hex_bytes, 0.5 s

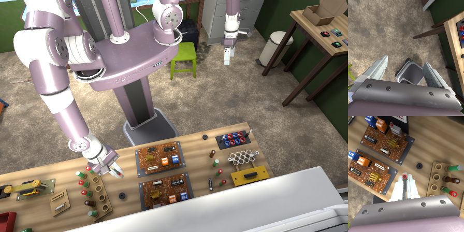R -234 718 165, 32 91 -26, -63 0 -78, 11. L 310 680 791, 13 95 -27, -45 -18 -88, 94. Base. Camera 852, -1 86 51, 100 1 0

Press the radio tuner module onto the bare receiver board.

98B5808CE9DA8033C3FFF804800803800800800000800800800
